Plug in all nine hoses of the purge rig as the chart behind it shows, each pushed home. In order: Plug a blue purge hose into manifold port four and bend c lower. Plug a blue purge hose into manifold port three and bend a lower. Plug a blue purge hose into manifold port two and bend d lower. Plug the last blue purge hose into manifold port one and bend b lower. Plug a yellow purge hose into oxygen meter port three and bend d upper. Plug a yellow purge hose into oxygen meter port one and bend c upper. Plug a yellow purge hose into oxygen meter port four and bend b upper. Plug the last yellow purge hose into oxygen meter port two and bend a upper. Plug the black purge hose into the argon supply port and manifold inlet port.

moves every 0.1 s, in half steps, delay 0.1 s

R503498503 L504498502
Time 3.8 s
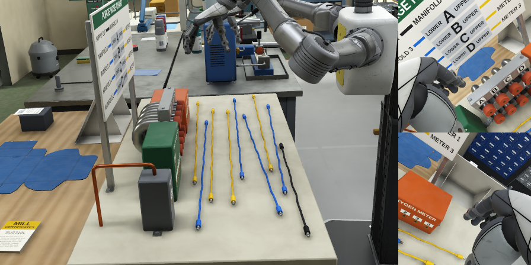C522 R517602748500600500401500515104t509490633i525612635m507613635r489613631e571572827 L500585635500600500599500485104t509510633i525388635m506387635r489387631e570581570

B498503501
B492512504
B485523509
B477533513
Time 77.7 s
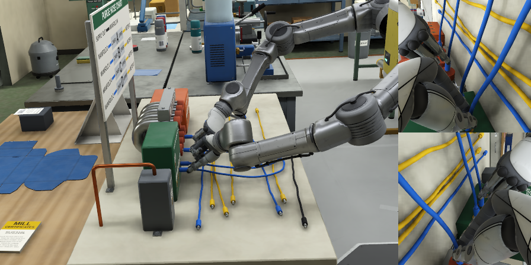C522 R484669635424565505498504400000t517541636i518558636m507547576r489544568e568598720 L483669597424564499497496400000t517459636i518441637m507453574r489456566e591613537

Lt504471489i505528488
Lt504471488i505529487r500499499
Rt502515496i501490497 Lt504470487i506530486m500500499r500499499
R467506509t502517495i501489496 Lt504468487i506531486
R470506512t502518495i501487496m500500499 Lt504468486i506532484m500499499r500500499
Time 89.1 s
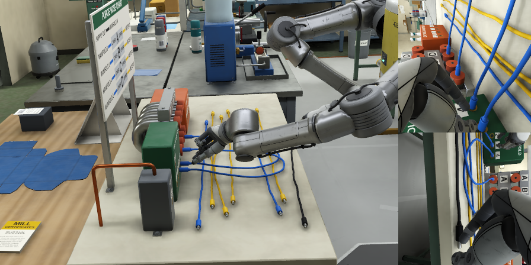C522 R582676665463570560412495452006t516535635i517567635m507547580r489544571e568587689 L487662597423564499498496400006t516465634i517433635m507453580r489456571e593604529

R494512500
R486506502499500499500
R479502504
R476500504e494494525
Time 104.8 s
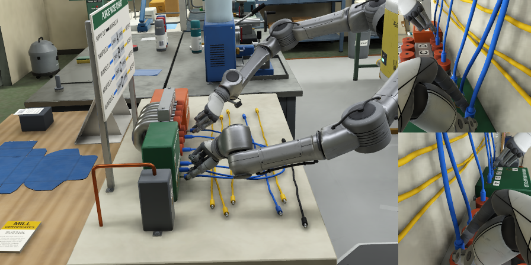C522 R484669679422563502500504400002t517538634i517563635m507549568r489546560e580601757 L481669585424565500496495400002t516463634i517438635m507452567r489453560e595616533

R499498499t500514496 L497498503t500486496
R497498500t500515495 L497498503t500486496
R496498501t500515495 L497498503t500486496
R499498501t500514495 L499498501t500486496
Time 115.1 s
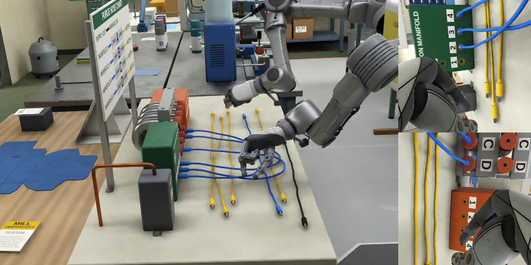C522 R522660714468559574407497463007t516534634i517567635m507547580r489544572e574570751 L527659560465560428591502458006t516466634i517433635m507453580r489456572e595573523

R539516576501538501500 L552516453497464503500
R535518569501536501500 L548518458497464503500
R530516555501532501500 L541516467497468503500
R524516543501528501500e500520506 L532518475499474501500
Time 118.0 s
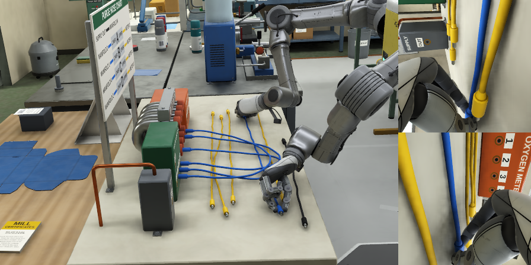C522 R535679734493557582400496494004t516535635i517563636m507547580r489544572e576587755 L544679548505557418599504509001t516463634i517439635m507453577r489456569e591593529

R501488501t504535485i505472486r500500497 L501488501t503469487i505526487m500500497r500500497
R501476501t503530488i505475488m500500497r500500497 L501476501500500500500t503472489i505524489m500500497r500500497
R503466500t502521493i503483493m500500497r500500497 L503464503t502480493i503516493m500500497r500499497
R504462499t501515495i502488495m500500497r500500497 L504460504t501486495i502511496m500500497r500499497
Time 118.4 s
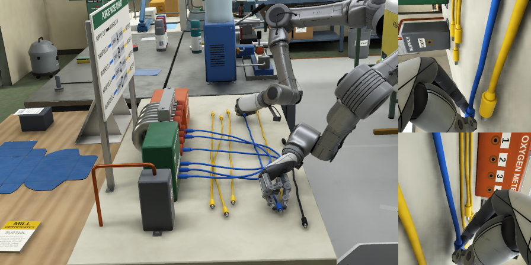C522 R534676734493557582400496494001t516537635i518561635m507548576r489544568e576585757 L543676548505557418600504509001t516463634i517439635m507453573r489456565e591591528

R504464499t501515495m500500497r500500497 L503464503t501486495m500500497r500499497
R503478500t501515495i502487495m500500497r500501497 L501478501t501486496i502513496m500500497
Rt501515495m500500497r500501497 Lt501486496m500500497r500499498
Rt501515495m500500497r500501497 L500498500t501486496m500499498
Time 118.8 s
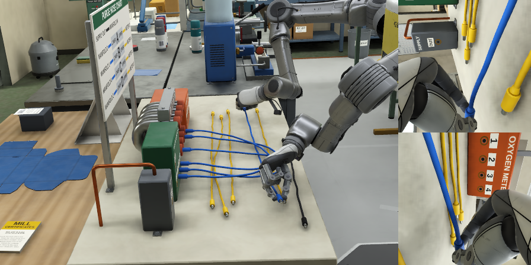C522 R535670734493558581400496494001t516538635i517562635m507548572r489545563e577581758 L543670548505557418599504509001t516463634i518438635m507453569r489455561e592587526

Rt501515495m500500497 Lt501486495i502513495m500499498r499498499
Rt501515495m500501497r500501498 Lt501486495
Rt501515495 Lt501486495
Rt501515495r500502499 L504498499t502486495
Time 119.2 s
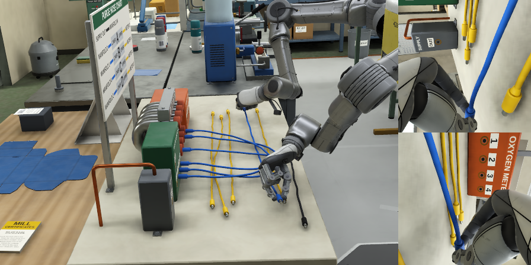C522 R535670734493557582400496494002t516538635i517562635m507549568r489546561e577581758 L543670548505557418599504509002t516463634i518438635m507451568r488453560e592587526

Rt501515495 Lt502486496
Rt501515495 Lt502486496
Rt501515495 Lt502486496
Rt501515495 Lt502485496
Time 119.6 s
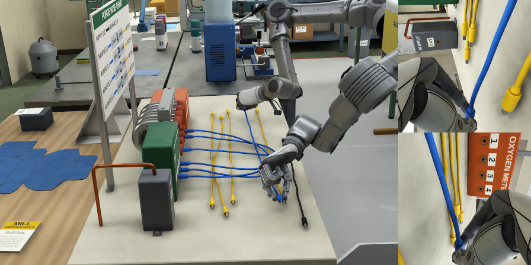C522 R534670734493557582400496494002t516538634i517562635m507549568r489547560e577581758 L543670548505557418599504509002t516463634i518438635m507451567r488453560e592587526

Rt501515495 Lt502485496
R513496502t501515495 L511494500t502485495e497496503
R528490501500502500500t501515495e501494504 L524488499500502500500t502486495e503492497
R548486501t500515495e501494504 L538486500e510494490
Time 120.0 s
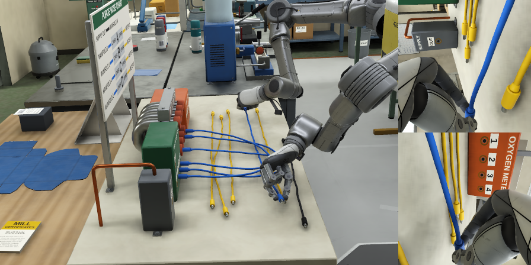C522 R536670734493558581400496494002t516538634i517562635m507549568r489547560e577581759 L545670548505557418600504509002t516463634i518438635m507451567r488453560e592587526

R566486500500504500500t500515495e507502510 L550486497500504500500t502485495i502515495e516496485
R585490500500506500500t501516495i503484495e508514512 L558490497500504500500t502482494i503518493e517498484
R599496500500506500500t501519493i503481493e508524512 L564496498500504500500t502479492i503521491
R599498500500506500500t501522492i504478491e501522499 L560498496500506500500t503476491i504523490
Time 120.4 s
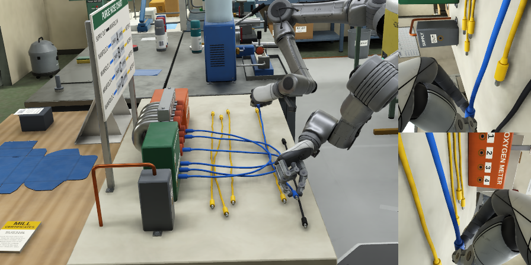C522 R552667733495558581400495497002t516538634i518562635m507549568r489547560e579581761 L556667548502558418600504506001t516462634i517438635m507452567r488453560e596585522

R588498500500506500500t502525490i505476489e480492464 L552496497t503473489i505526488
R571496499501506499500t502528488i505473487e465466440 L544494497499502499500t504470487i506528486
R551488499t503531486i506471485e466460441 L531490498499502499500t504470487
R527482499t503531486i506471485e481462460 L513484499500504500500t503474489i504525488
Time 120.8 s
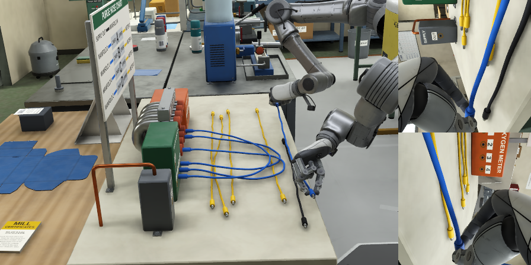C522 R569667733497558581400495500001t516538634i517562635m507549568r489547560e576580756 L566667547500557418600504502001t517462634i517438635m507452567r488453560e600586519

R496478501t503530487e493464484 L490478501500504500500t502482494i503518493
R467480500501496499500t502527489i505474488e499462496 L466476505500506500500t501487496i502513496
R443484498500490500500t500519493i503482492m500500499r500500499e500456497 L443482507500512500500t501487496i501513495
R428490494499482499500t500514496i502486495e503458497 L429490506500520500500t501486496
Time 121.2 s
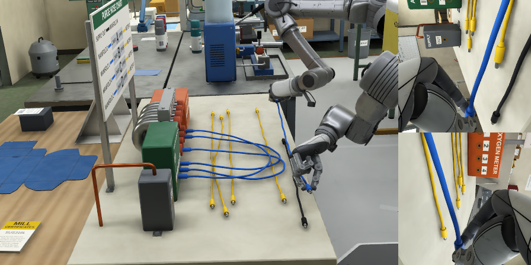C522 R564662733495558581400496497001t516538634i517562635m507549567r489547560e573570750 L559662548495558418600504496002t516463634i517438636m507452567r488453560e601581518

R423494488499474499500t500517494i503483493e508474512 L423492506501528499500t502483494i503516493
R427494484499468499500t501521493i504480492e517492539 L428492508503532497500t502480492i503519492
R435494484497464500500t501524491i504477490m500500501r500500501e524506549 L436492508503536497500t503477491i504522491
R442496483496464498500t501527489i504475488e527510552 L445494508501538499500t503474489i505524489
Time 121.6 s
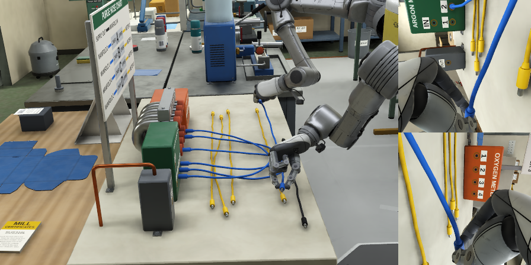C522 R547661729478558578403498475001t516538634i520562635m507549567r489547559e576567756 L542661549478559422597502474001t516462634i517438635m507452567r488453560e601575518

R445496480497464497500t502529488i502472486e528516550 L447494508503538500500t503472488i505527487
R446496474499464499500t503530487i502471485e526518545 L447496511504536499500t504471487i506529486e517492489
R446498469497464500500t503530487e523520539 L447496511503536497500t504471487e522500485
R446496463497464500500t503531486e522524535 L447496511503538497500t503471488
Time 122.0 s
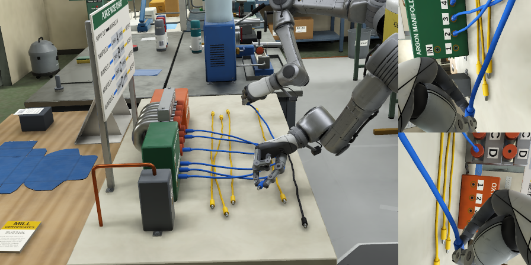C522 R535661724462559571411499454001t516538634i518562635m507549568r489547560e580569763 L531661551461560430588501452001t517462634i517438635m507452567r488453560e604572516

R447494459499464499500t503531487e519524532 L449494513503538497500t503471488
R449496455497464497500t503530487e512520519 L450492514503536497500t503471488
R448494450497464497500t503530487e500502500 L450492517501536499500t503471487
R448494442499462499500t503531487e489494483 L449494518501538499500t503471487
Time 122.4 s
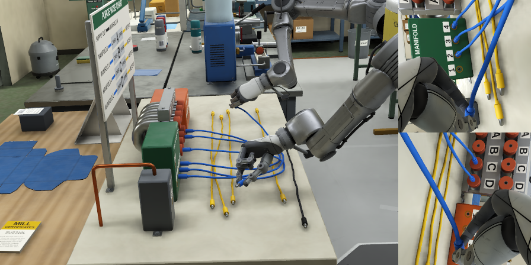C522 R522660714447561559426501433001t516538634i517562635m507549568r489547560e584573769 L518660555445561443572500430001t517462634i517438635m507452567r488453560e606570514

R448492433499462499500t503531487e485492478 L450492520502538496500t503471487
R450492426499464499500t503531487e481500471 L454492521502536496500t503471488
R451492419499466499500t503531487e476500463 L455492526501536499500t503471488
R456494415497466497500t503531487e474502458 L457494527500534497500t503471488
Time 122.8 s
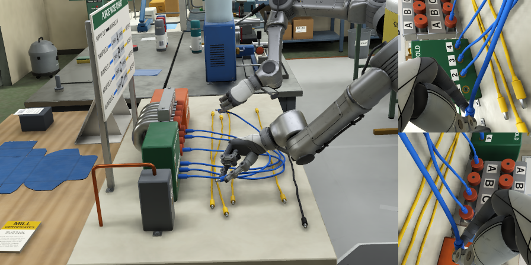C522 R508659695433561541449502414001t516538634i517562635m507549568r489547560e579571761 L505659561431562463547498412001t517462634i517438635m507452567r488453560e606574515

R456496412497468497500t503531487e474510455 L460496527500534497500t503471488
R459496413499470499500t503530487e474518453 L461496526500532497500t503471487
R462498410500470497500t503530486e475522450 L464500520499530496500t503471487
R462500410500470497500t503531487e475526447 L467500523500528497500t503471487e494604522
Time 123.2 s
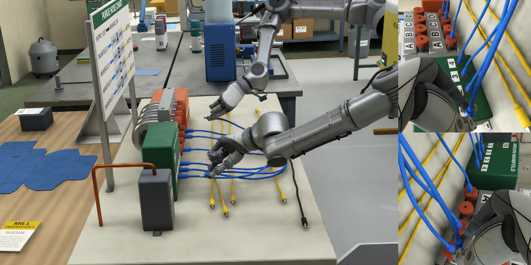C522 R500659678427562527468503405001t516538634i517562635m507549568r489547560e575573754 L496659566427564477527497404001t517462634i517438635m507452567r488453560e607587514

R461504413499470499500t503530487e476536446 L467504526500528500500t503471488
R464506418499472499500t502530487 L468504525500526500500t503471488
R471506428499476499500t502530487 L471500525500524500500t503471488
R479504443499482499500t502530487 L478500521500518500500t503471488
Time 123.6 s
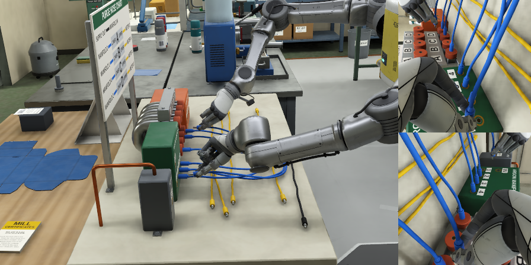C522 R490660658424563512488504401001t516538634i517562635m507549568r489547560e570578742 L489660571425565493506496400001t517462634i517438635m507452567r488453560e605604519

R486502459500486500500t502530487 L485500517500512500500t503471487
R492500474500490500500t502530487 L491498511499508501500t502474489i505526488
Rt502530487 Lt501482494i503518493
Rt501523491i504477490 Lt500488496i502513495
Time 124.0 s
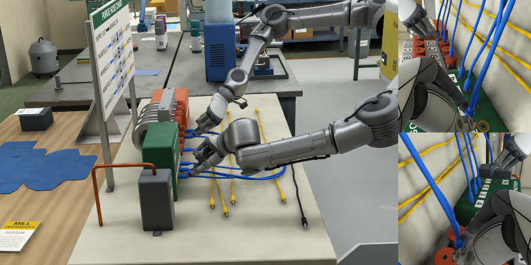C522 R487661650423564505497505400001t516538634i517562635m507549568r489547560e568583735 L485661574424565499497496400001t517462634i517438635m507452567r488453560e601608524

R503498503499500501500t500515495i503485494m500500499r500500499 Lt500488496
Rt500514496i502486495 Lt501487496
Rt500514496 Lt501487496
Rt500515495 Lt501487495
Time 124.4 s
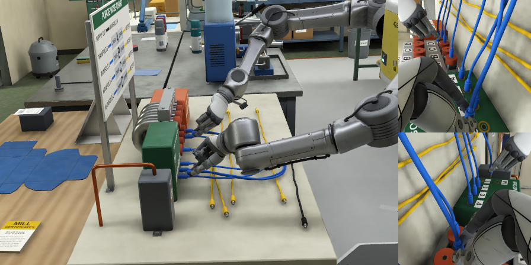C522 R487661650423564505497504400002t516537635i518562635m507549567r489547559e568584736 L485661574424565499498496400002t516463634i517438635m507452567r488453560e601608524

Rt500515495m500500501r500500501 Lt501486495
R503500503t500515495 L503498503t501486496
R501510504t500515495 L500508500500502500500t500486496
R500520506t500515495 L499520496t500486496
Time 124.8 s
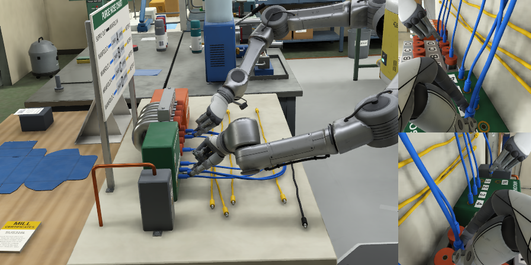C522 R487661650423564505497504400002t516537635i518562635m507549568r489547560e568584736 L485661574424565499497496400002t516463634i517438635m507452567r488453560e601608524

R497528506t500515495 L496528496t500486496
R496528504t500515495 L494528497499502501500t500486495
R493522501t500515495 L493520501t500486495
R493514501501500501500t500515495 L493512501t500486495
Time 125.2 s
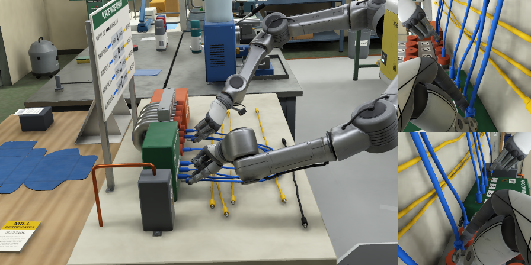C522 R486667651423564505497504400002t516537635i518562635m507549568r489547560e569591736 L484668573424565500496495400002t516463634i517438635m507452567r488453560e600613527

Rt500515495 L497504503t500487496
R501498501t500515495 Lt500487496
Rt500515495 Lt500487496
Rt500515495 Lt500486496
Rt500515495 Lt500486496
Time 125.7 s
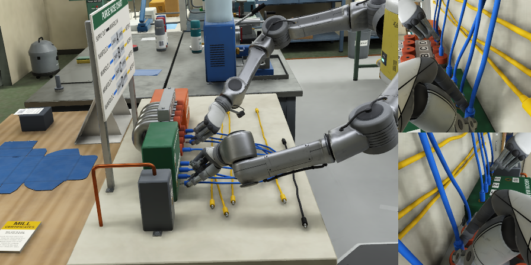C522 R485669650423563505497505400002t516537635i518562635m507549568r489547560e569594735 L483669573424565500496495400002t516463634i517438635m507452567r488453560e599615529

Rt500515495 Lt500486496
Rt500515495 L501498504t500486495
Rt500515495 L501496504t500486495
Rt500515495 Lt500486495
Rt500515495 Lt500487496
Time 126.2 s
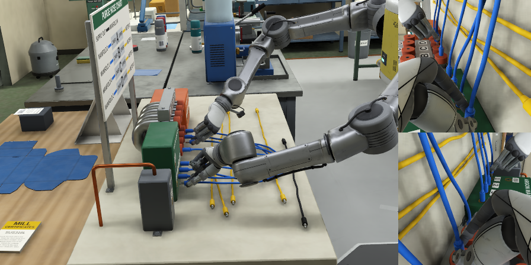C522 R485669650423563505497505400002t516537635i518562635m507549568r489547560e569594735 L483669573424565500496495400002t516463634i517438635m507452567r488453560e599615529

Rt500515495 Lt500487496
Rt500515495 Lt500487496
R500498500t500515495 L500498503t500486496
R496498498t500515495 L496500504t500486496
R496500498t500515495 L496500504t500486496
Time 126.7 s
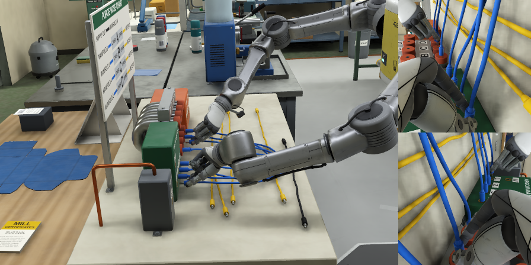C522 R484669650423563505497505400002t516537635i518562635m507549568r489547560e569594734 L482669573424565500496495400002t516463634i517438635m507452567r488453560e599615529

R496500498t500515495 L496498504t500486495
R496498498t500515496 L497498506t500486495
R497498500t500515496 L497498506t500486495
R499498501t500515495 L497498503t500487496
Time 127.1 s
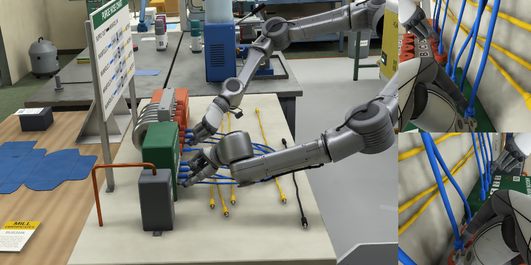C522 R483669649423563505497505400002t516537635i518562635m507549568r489547560e569595733 L481670574424565500496495400002t516462634i517438635m507452567r488453560e597615531

R497498503t501515495 L497496503t500487496
R497498503t501515495 L499496501t500487496
R496498501t500515495 L496498501t501485495i503515495
Rt501518494i503483493 Lt501482494i503518493
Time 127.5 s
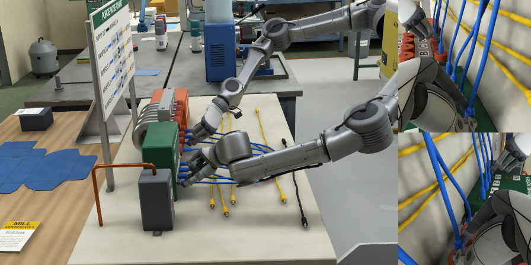C522 R482669649423563505497505400002t516537635i518562635m507549568r489547560e569596732 L480670574424565500496495400002t516462634i517438635m507452567r488453560e596615532

R497500503t501521492i503480491 Lt501479492i504521491
Rt502524491i504477489 Lt502476491i504524490
R499498501t502527489i504475488 Lt502473489i504526488
Rt503530488i506472487 Lt502471488i503529486
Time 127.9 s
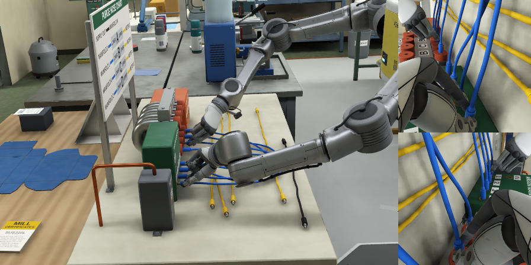C522 R482670649423563505497505400001t516537635i517561635m507549568r489547560e569596732 L480669574424565500496495400001t517462634i519438635m507452567r488453560e596615532

R496498501t503531487i506471486 L499498501t503471488
R493498501t503531487 L494498500t503471488
R491498503t503531487 L492498500t503471487
R489498503t503531487 L489496500t503471487
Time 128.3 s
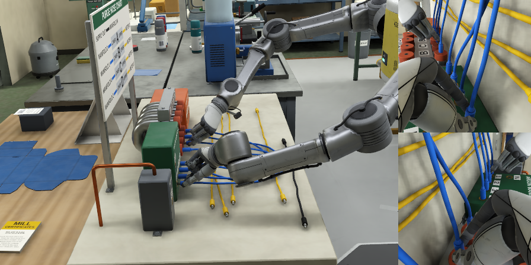C522 R481670649423564505497505400001t516537635i517561635m507549568r489547560e569597732 L479669574424565500496495400000t517461634i519438635m507452567r488453560e595615533

R486498502t503531487 L487498501t503471488
R486500502t503531487i506471485 L489500503t502472488
R490500501t503531487 L491500503t503472488
Rt503531487 L493498501t503472488
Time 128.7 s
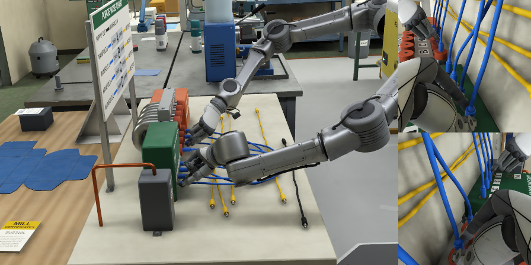C522 R480670649423564505497505400001t516537635i517561635m507549568r489547560e569597731 L478669574424565500496495400000t517461634i519438635m507452567r488453560e595616534

Rt503531487 Lt503472488
Rt503531487 Lt503472488
Rt503531487 Lt503472488
Rt503531487 Lt503472488
Rt503531487 Lt503472488
Rt501516495i503485494 Lt501485495i501515494
R497498503t500500501i500499500 L496498501t500499500i500501500
R500498503t500499500i500501500 L500498500t500501500i500499500
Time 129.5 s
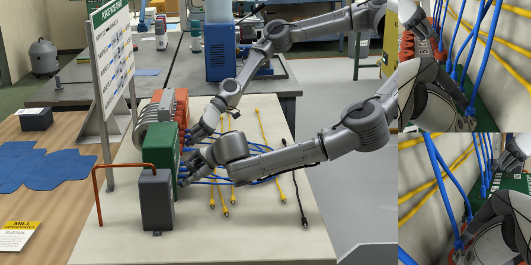C522 R480670649423564505497505400002t516537635i518561635m507549568r489547560e569597731 L478669574424565500496495400001t517461634i518438635m507452567r488453560e594616534

R503500503 L503498500
R507498502t500500499i500501500 L507498502t500501500i500500499
hold
R517494500t499496499i499504499 L516496502t499504500i500496500m500500501
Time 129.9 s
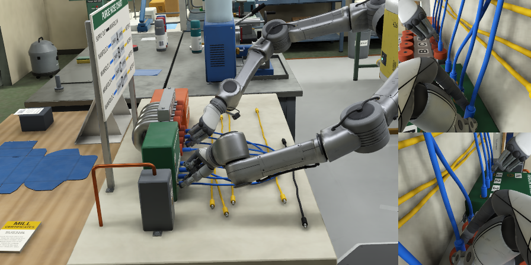C522 R480670650423563505497505400005t516535635i517563635m507549568r489547560e569597732 L478670574424565500496495400004t516464634i518435636m507452567r488453560e595615532

R528496501i499506499m500501504r500498505 L527498502501498501500t499505500i499496500m500500502r500502505
R533498500i499505500m500498507r500499505 L534500501m500501507r500501505
R531500501t500499500m500498509r500499506 L531498501t500501500m500499508r501501506
R524500502t501505500i500499501m499498509r500498507 L523500503500498500500t501495500i500504500m500501510r501502507
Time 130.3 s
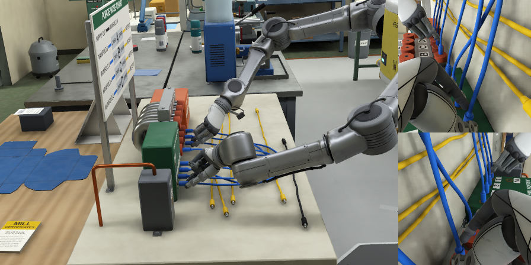C522 R485670649423563505497505400011t515531634i517569635m507549571r489546564e569595734 L483670574424565500497496400010t516468634i517431635m507452570r488455564e599615529

R510500502i500497500 Li500504500
Ri500496500 Li500505500
Rt500504500i500495500 Lt501496500i500505500
R501498501 L501496501i500505500r500500501
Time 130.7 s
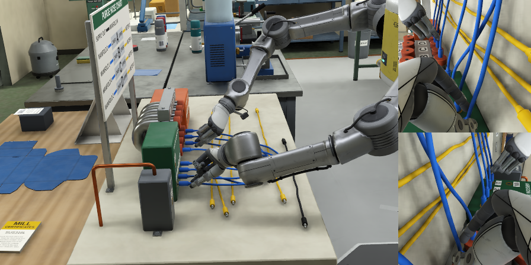C522 R488670649423563505497505400005t516536634i517567635m506547580r489544571e569594735 L485670574424565499498496400003t516463634i517435636m507453580r489456571e601615527

Rt501503500i501495500 L501496501t500497500i500505500
R501496501t501504500i501495500 L500496503t501497500i501505500
R499498501i501495500 Lt501496500i501506500
R494498503t500504500i500495500 L496498501i501506499
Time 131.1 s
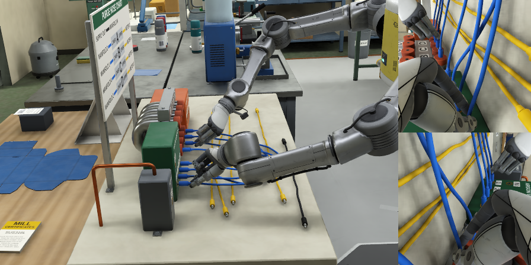C522 R488670649423563505497505400000t517539634i518561636m506547580r489544571e569594735 L485670574424565499498496400000t517461634i517440636m507453580r489456572e601615527

R489498503t500504500i500495500 L489498500t501495500i501507498
R483498505t501505500i501494499 L482498498t500497499i500504499
R476498509t501508498i502491497 L475498496t501491497i502511496m500500499r500500499
R471500510t501511497i502487496m500500498r500500499 L470498495t501489497i502513496m500500498r500500497
